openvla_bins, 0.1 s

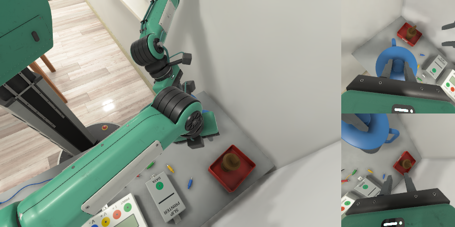R 92 72 484, 39 38 84, 92 -25 -31, 34. L 41 -43 587, 51 63 59, -36 78 -51, 32. Base. Camera 1507, 2 -54 -84

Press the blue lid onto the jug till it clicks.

128 128 128 128 128 128 79 128 126 124 128 128 128 0 128 128 128
